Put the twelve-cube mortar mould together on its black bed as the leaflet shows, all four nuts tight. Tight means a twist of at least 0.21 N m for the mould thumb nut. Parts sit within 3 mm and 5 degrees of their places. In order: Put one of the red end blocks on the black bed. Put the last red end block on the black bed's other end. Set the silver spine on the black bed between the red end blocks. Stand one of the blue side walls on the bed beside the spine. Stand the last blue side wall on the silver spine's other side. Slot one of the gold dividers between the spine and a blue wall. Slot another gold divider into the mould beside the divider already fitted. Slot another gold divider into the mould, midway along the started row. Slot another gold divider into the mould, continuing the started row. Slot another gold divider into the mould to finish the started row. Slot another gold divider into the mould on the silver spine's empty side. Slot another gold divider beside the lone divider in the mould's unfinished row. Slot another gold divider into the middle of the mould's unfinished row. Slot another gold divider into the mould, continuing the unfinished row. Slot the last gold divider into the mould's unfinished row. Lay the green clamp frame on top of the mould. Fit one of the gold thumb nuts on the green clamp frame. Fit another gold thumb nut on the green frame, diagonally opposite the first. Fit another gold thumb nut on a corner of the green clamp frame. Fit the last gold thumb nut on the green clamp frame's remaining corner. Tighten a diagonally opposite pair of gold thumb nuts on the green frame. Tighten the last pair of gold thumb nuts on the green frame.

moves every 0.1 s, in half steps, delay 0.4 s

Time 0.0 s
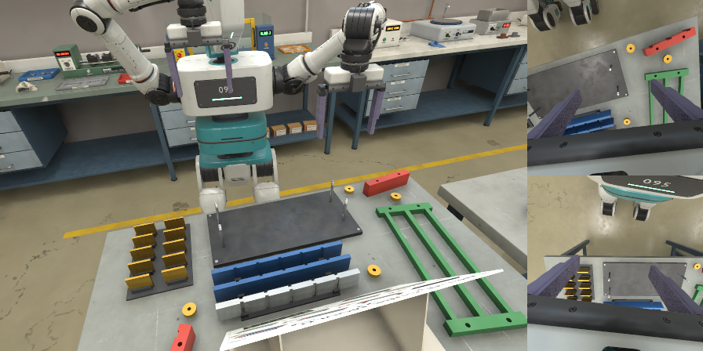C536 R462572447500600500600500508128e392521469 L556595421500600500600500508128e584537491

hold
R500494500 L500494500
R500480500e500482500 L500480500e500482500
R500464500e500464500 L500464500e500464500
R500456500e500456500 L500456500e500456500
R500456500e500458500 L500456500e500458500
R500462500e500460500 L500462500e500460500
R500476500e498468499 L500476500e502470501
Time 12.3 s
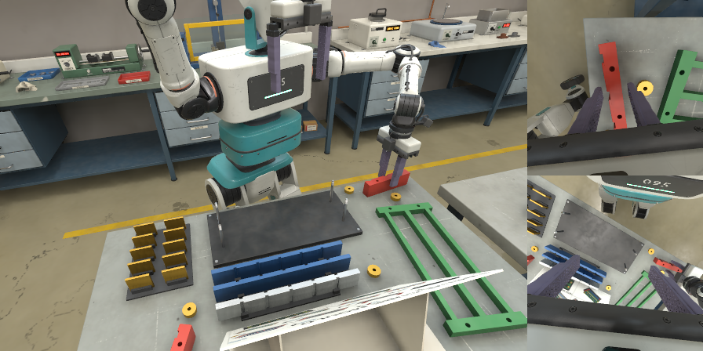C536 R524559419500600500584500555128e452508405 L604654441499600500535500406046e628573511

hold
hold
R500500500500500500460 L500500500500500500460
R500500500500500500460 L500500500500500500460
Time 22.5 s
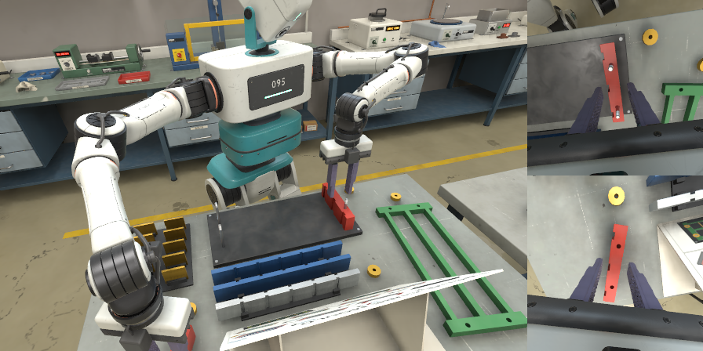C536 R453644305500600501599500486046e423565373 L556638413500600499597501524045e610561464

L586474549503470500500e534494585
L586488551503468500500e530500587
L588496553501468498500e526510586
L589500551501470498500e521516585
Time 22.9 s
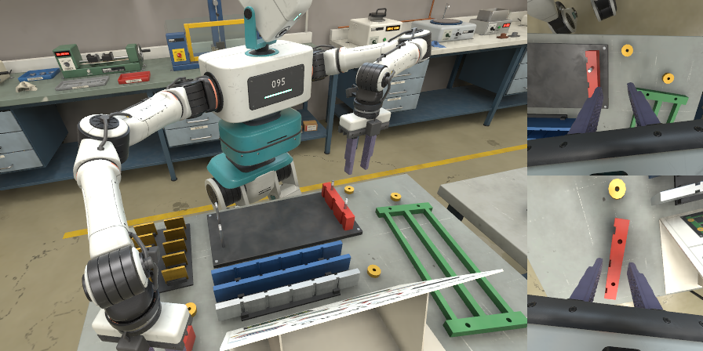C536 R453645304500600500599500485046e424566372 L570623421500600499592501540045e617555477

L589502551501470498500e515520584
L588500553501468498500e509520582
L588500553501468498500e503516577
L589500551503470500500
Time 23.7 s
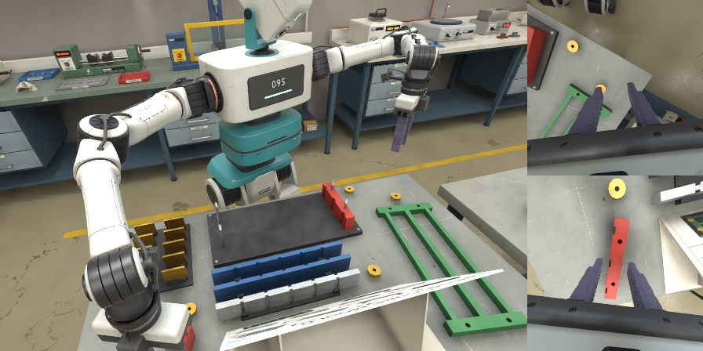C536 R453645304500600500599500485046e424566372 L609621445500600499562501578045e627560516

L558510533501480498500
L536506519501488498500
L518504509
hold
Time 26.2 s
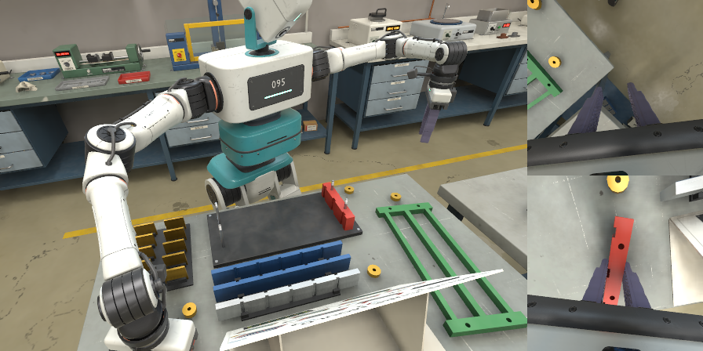C536 R453657304500600500599500486025e426571371 L635623460500600500535500594045e625567533

R502464504500502500500e496476502
R506440509500506500500
R515420524500520500500
R528416546501536498500
R538418563501548498500
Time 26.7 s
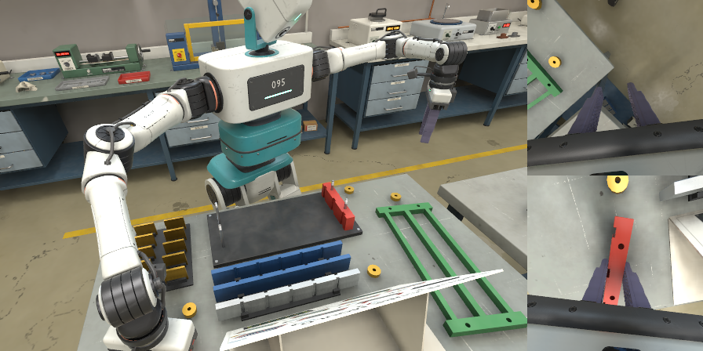C536 R453655304500600500599500485026e425570372 L635623460500600500535500594045e625567533

R542424571500556500500
R546436576500560500500
R551450582501564498500
R553464586503568500500e485482514
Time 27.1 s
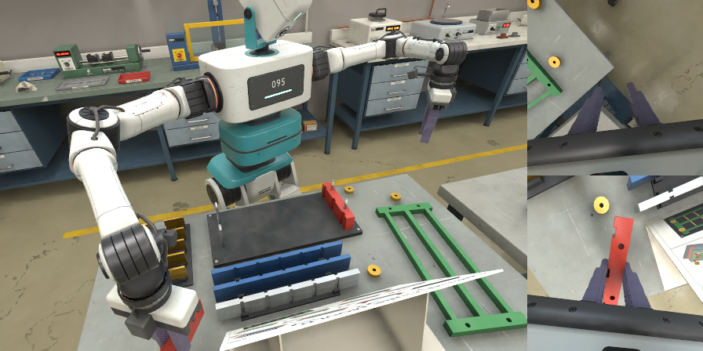C536 R457639311500600500594500465026e420562374 L635623460500600500535500594045e625567533

R552480588503568500500e494484508
R552494588501568498500e495498504
R555498588501570498500e500500500
R553496586501570498500
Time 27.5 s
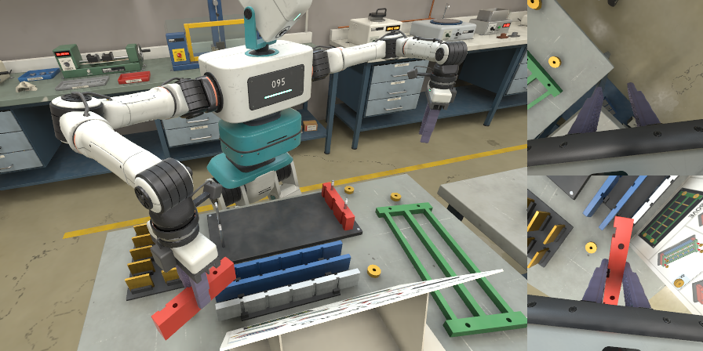C536 R468626328500600499567499426026e412557379 L635623460500600500535500594045e625567533

R555494588501568498500
R553496589503568500500
R553498589503570500500
R555498588501570498500e536470492
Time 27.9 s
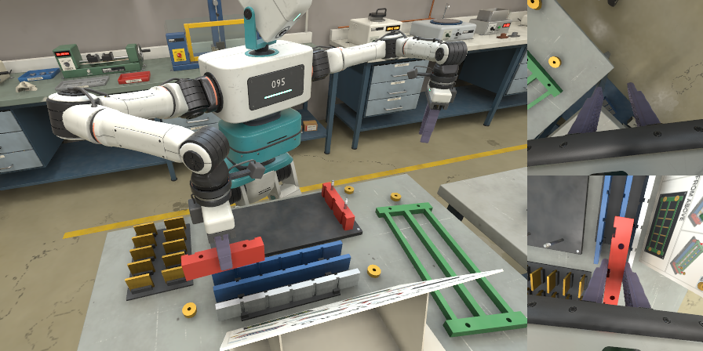C536 R479625348500600499519499402026e411555381 L635623460500600500535500594045e625567533

R553496586500568500500e546464492
R550498587500568500500e553464492
R550506584501566498500e558468493
R542508568501554498500e552474494
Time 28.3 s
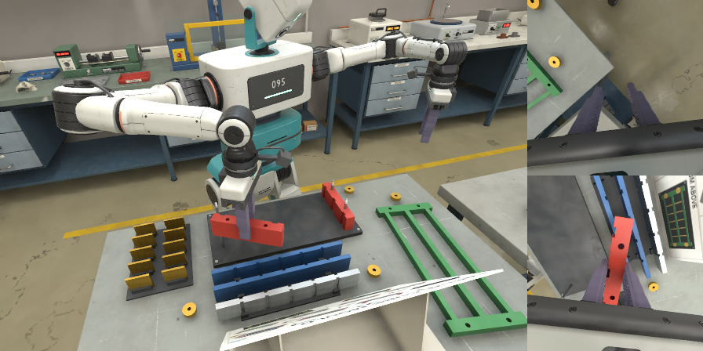C536 R491625367500600500466500406026e416551379 L635623460500600500535500594045e625567533

R530506547503536500500e540482497
R517504527503520500500e523490499
Re507496500
hold
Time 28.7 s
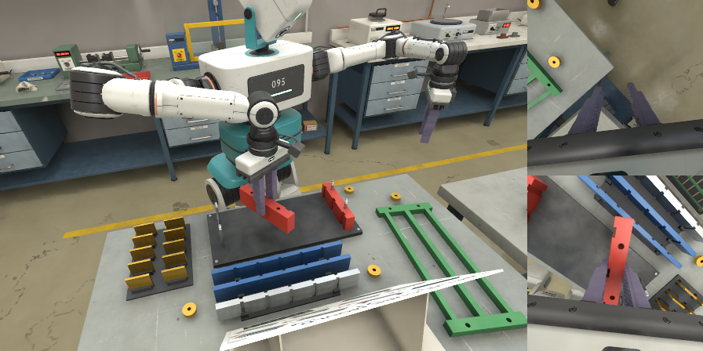C536 R501626386499600499425499434026e427544377 L635623460500600500535500594045e625567533

hold
hold
R502496501500502500500 B499500496
B499500484
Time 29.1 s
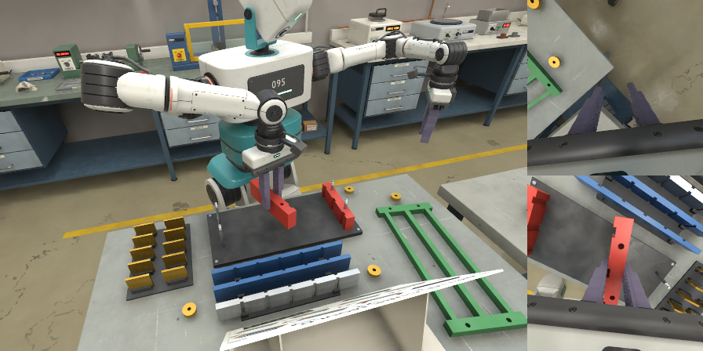C536 R504628391499600500417500444026e433541377 L635623460500600500535500594045e625567533

B500500468
R497498498 B501500453
R497498498 L498500496 B500500442
B500500436
B500500435
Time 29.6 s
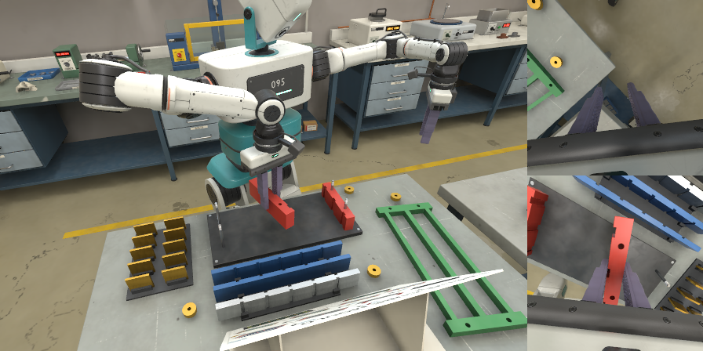C536 R502627391499600500415500447026e431541378 L635624457500600500537500593045e625567531

B500500439
B500500448
B500500461
B500500477
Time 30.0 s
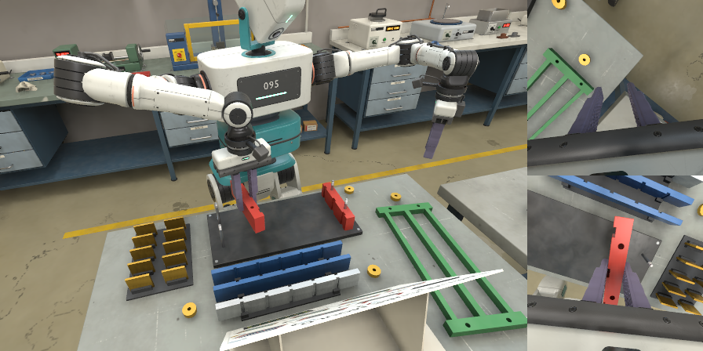C536 R485628390500600501407500462026e413541390 L627624433500600500552500585045e631567507

L503500502 B500500492
R503496500 L502500504
hold
R502496501
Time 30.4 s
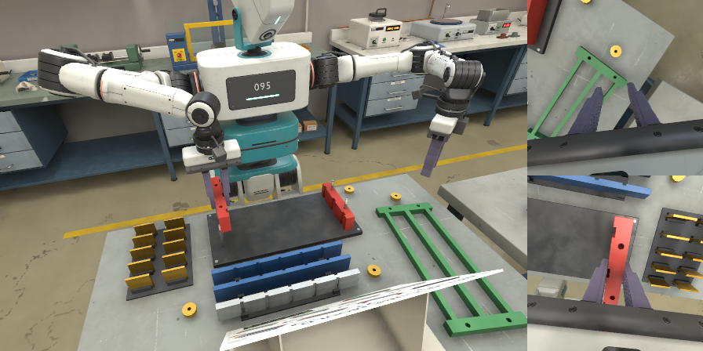C536 R469628393500600501403500478026e398541405 L616623412500600501565500576045e632567484

hold
hold
R500498500
R497498500
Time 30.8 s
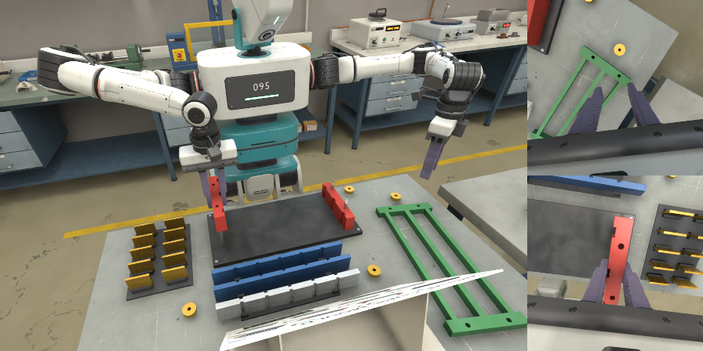C536 R468628393500600501402500479026e397541406 L615624411500600500566500575045e632567483

R497502500
R497504500
R497504500
hold
R500498500
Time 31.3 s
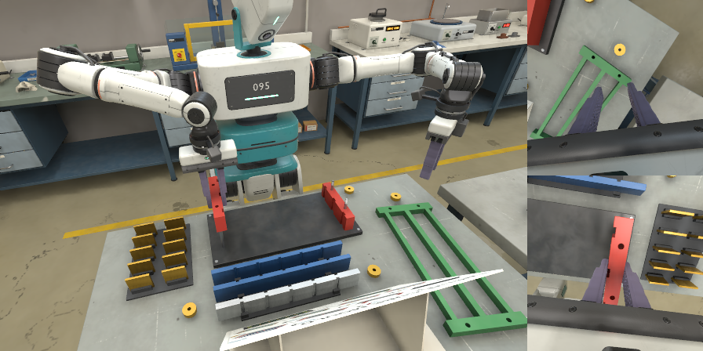C536 R468628393500600501402500479026e397541406 L615624411500600500566500575045e632567483

R500498500
hold
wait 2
R502498501498498499500
R502504501
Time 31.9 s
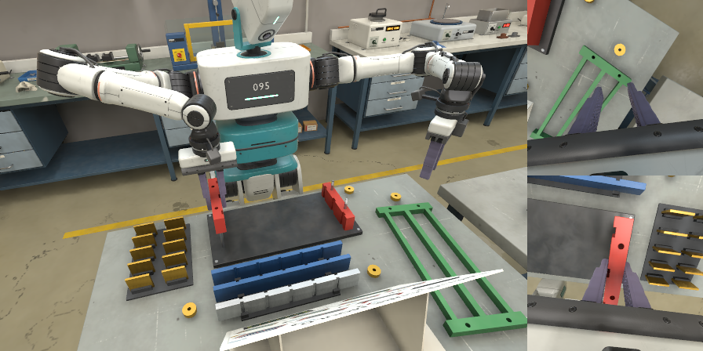C536 R468629393500600501402500479026e397542406 L615624411500600500566500575045e632567483

R500508500
R500508500
R500506500
R500506503
R502508501
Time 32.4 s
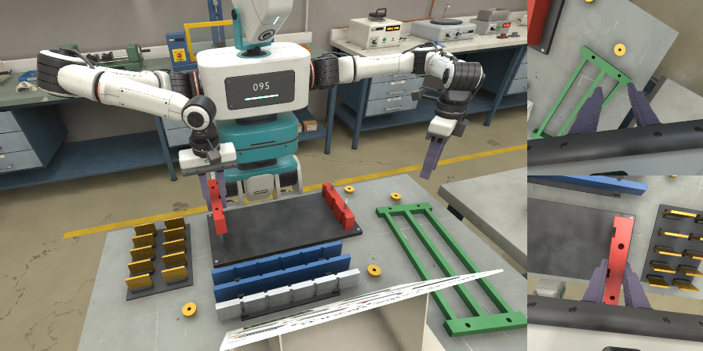C536 R468630393500600500402500478026e396542406 L615623411500600500566500575045e632567483

R500508500
R500508500
R500506500
R500504500
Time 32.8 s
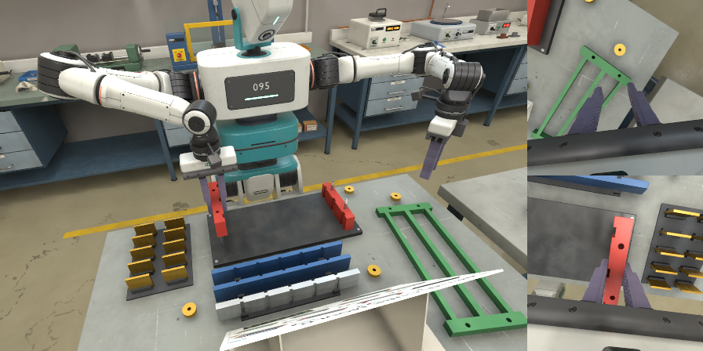C536 R468633393500600500402500478026e397543405 L615623411500600500566500575045e632567483

R502502501
hold
hold
R499496502
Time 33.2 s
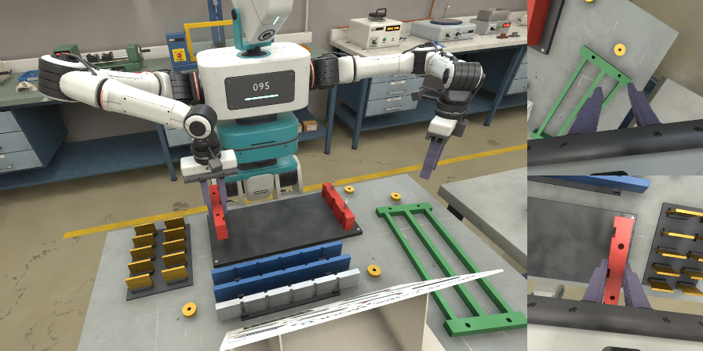C536 R468635393500600500402500478026e397544404 L615623411500600500566500575045e632567483

hold
R500498500
hold
hold
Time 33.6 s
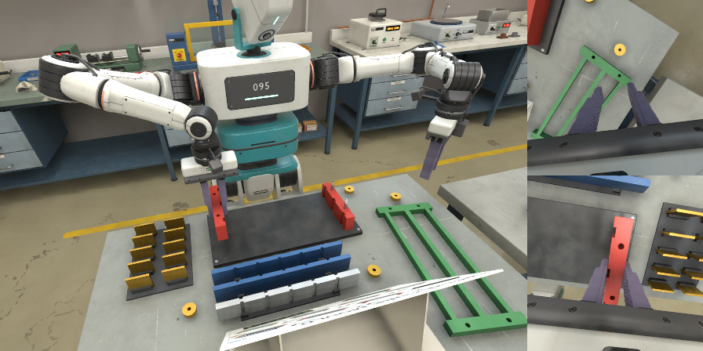C536 R468636393500600500402500478026e397544404 L615624411500600500566500575045e632567483

hold
R502498501
R502500501
R500500500
hold
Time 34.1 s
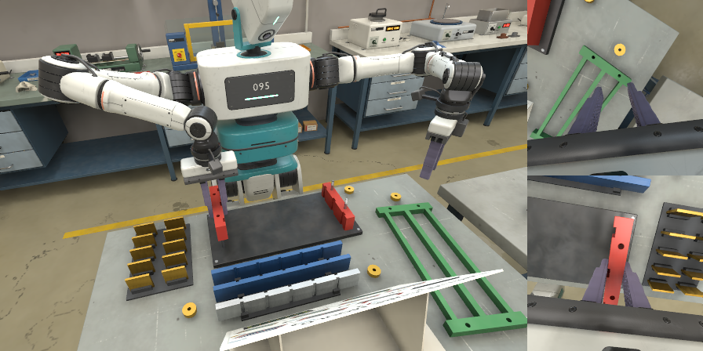C536 R468636393500600500402500478026e397545404 L615624411500600500566500575045e632567483

hold
hold
hold
hold
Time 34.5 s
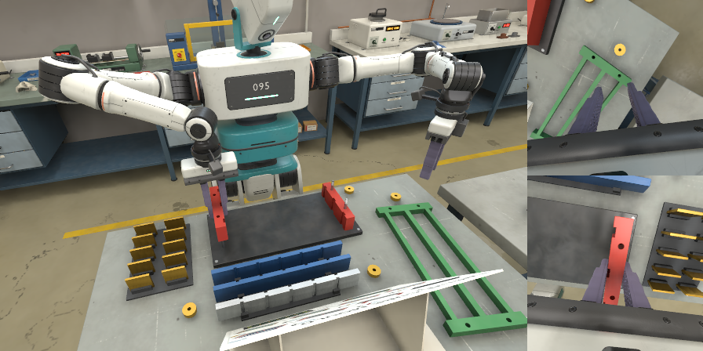C536 R468637393500600500402500478026e397545404 L615624411500600500566500575045e632567483

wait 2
R501500498
R501506498
R500514500
R500522500
R500528500
R500532500
R500534500e510510490
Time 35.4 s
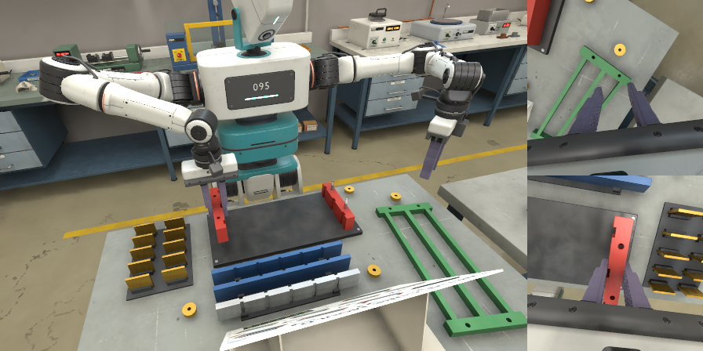C536 R468638393500600500402500478026e397545403 L615623411500600500566500575045e632567483

R500534500e510510490
R500528500e504518491
R500524500e500522493
R500514500e498520496
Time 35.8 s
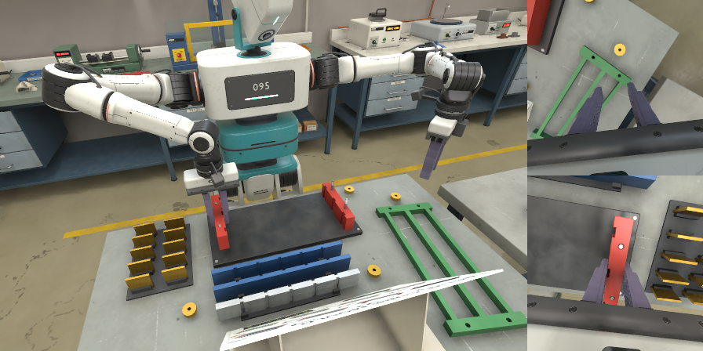C536 R468646393500600500402500478026e399548401 L615623411500600500566500575045e632567483

R500506500e497518498
R500502500
hold
hold
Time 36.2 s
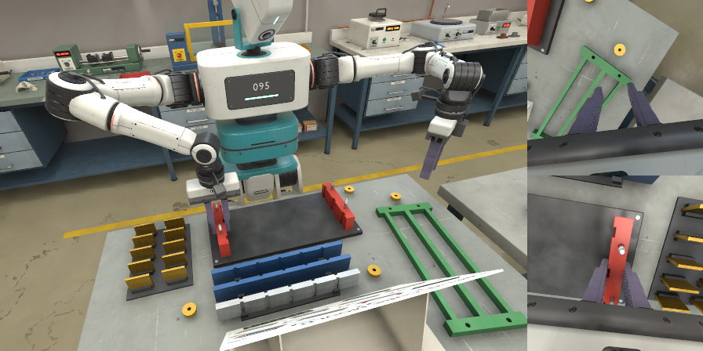C536 R468652393500600500402500478026e400552399 L615624411500600500566500575045e632567483

R500502500500500500520
hold
hold
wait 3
R500494500
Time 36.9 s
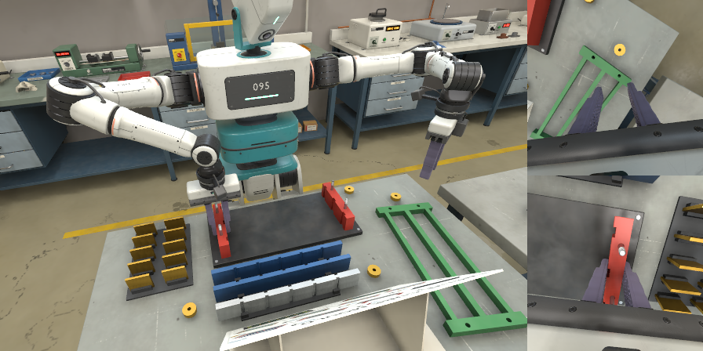C536 R468653393500600500402500478026e399555399 L615623411500600500566500575045e632567483

R500484500
R500468500
R499448502
R502434501
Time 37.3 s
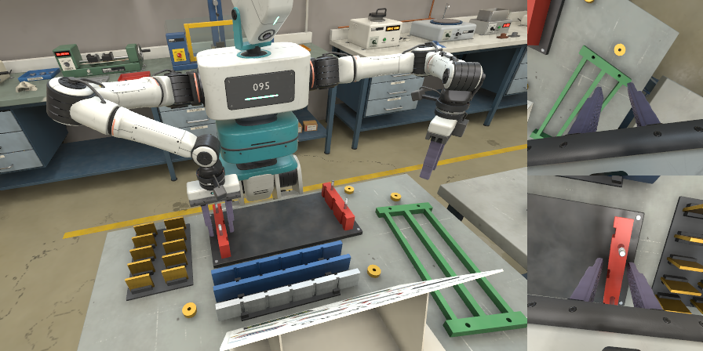C536 R468653393500600500402500478046e399555399 L615624411500600500566500575045e632567483

R504428495500496500500
R514436481500486500500
R531454465502470501500e530478490
R548472446502452501500e551486475
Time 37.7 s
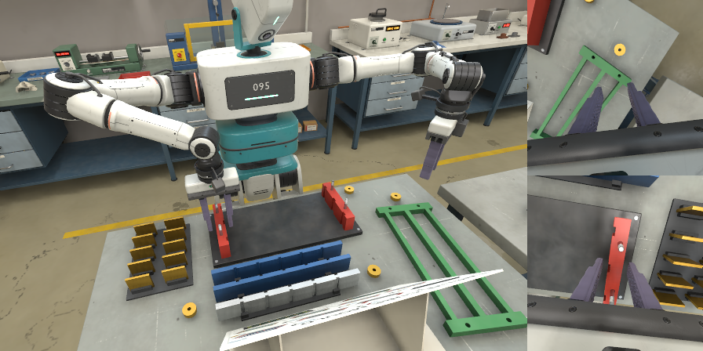C536 R468646393500600500402500478046e398552401 L615624411500600500566500575045e632567483

R560488430500438500500
R564498423500432500500
R568500421498432499500
R568502421498432499500
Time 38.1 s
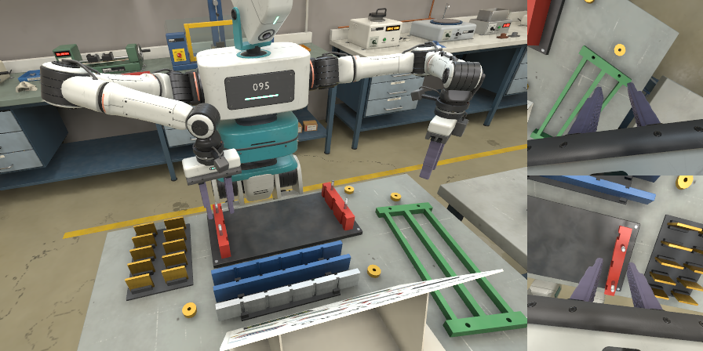C536 R471633389500600500406500466046e399547402 L615623411500600500566500575045e632567483

R568506421498430499500
R567518420498432499500
R566530422497434498500
R562540426496436499500
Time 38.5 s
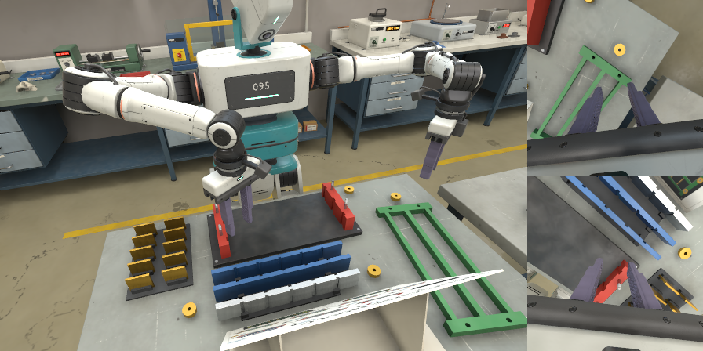C536 R485631372500600501434501425046e415549394 L615623411500600500566500575045e632567483

R561546428496438499500
R550542440498448499500
R534532458498464499500
R519518474496480499500
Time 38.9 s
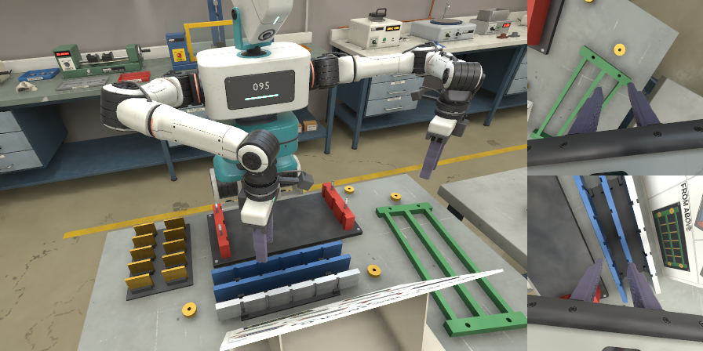C536 R500634355500600501480501402046e434557388 L615623411500600500566500575045e632567483

hold
hold
hold
hold
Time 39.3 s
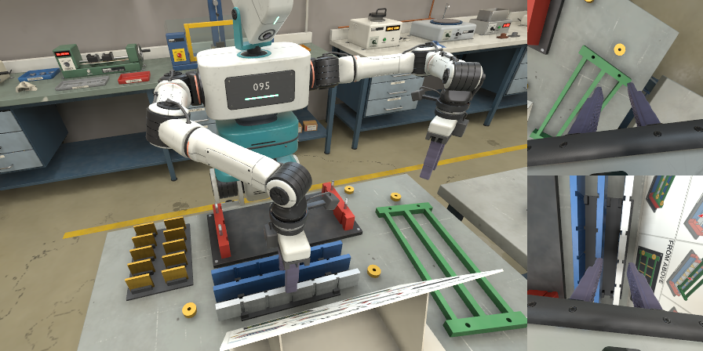C536 R511643343500600502518502402046e452567388 L615624411500600500566500575045e632567483

R498506499500500500484
R500512497
R501524498
R500534500
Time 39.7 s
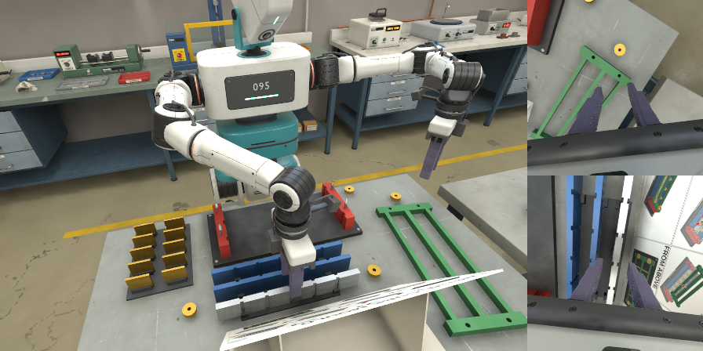C536 R512643342500600500522500402046e454568388 L615623411500600500566500575045e632567483

R500538500
R500536500
R500526500
R498516499
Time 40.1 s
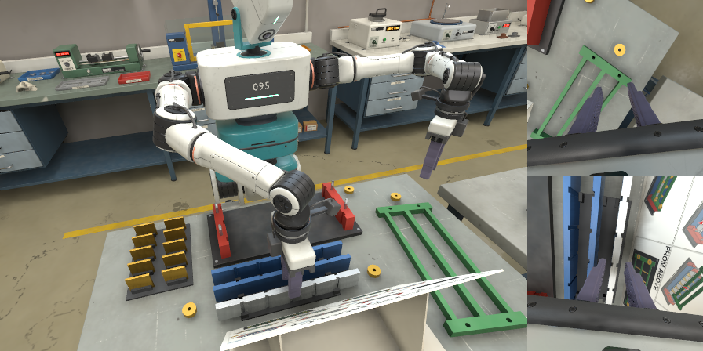C536 R512646341500600500522500402030e454569388 L615623411500600500566500575045e632567483

R498508499
hold
hold
R500500500500500500470
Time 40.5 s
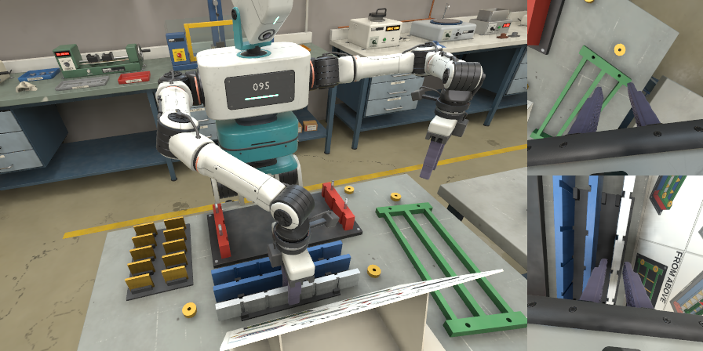C536 R512654341500600500522500402030e455573388 L615624411500600500566500575045e632567483

hold
hold
hold
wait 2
R500498500
